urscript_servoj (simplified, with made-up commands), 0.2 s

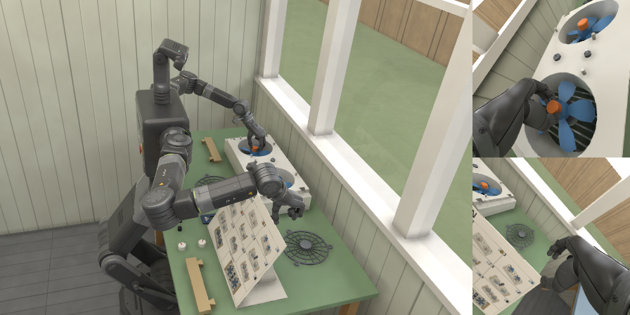R joints 88 111 -68 104 109 -74 -21, 290 -549 1148, 0 0 -100, 97 25 0, 47, tips 15 16 124, 24 77 126, 6 77 125, -10 40 66, -22 39 59. L joints 72 60 -90 95 85 -39 -9, 494 258 896, -1 1 -100, -73 68 1, 23, tips 16 -28 124, 24 -66 125, 6 -66 124, -10 -41 57, -22 -41 51. Torso joints 352. Base. Camera -200 -1441 2006, 28 79 -54, 95 -29 6
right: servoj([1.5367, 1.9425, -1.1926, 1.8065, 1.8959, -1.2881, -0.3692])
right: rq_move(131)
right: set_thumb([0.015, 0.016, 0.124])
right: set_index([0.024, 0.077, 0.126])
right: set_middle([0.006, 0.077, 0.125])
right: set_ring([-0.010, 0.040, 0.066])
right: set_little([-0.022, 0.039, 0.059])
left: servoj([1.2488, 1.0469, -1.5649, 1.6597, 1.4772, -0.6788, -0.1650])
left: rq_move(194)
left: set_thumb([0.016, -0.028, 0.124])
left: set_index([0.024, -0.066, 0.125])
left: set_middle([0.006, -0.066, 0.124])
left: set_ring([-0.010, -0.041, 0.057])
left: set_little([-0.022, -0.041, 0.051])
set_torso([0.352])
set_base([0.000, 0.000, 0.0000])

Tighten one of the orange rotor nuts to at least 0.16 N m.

right: servoj([1.5365, 1.9424, -1.1917, 1.8068, 1.8957, -1.2887, -0.3686])
right: rq_move(130)
right: set_ring([-0.010, 0.040, 0.065])
right: set_little([-0.021, 0.039, 0.059])
left: servoj([1.2258, 0.9956, -1.5023, 1.5087, 1.8288, -0.8154, -0.7689])
left: rq_move(234)
left: set_thumb([0.016, -0.045, 0.118])
left: set_index([0.022, -0.057, 0.122])
left: set_middle([0.006, -0.057, 0.121])
left: set_ring([-0.010, -0.042, 0.056])
left: set_little([-0.021, -0.041, 0.051])
set_base([0.000, 0.000, 0.0002])
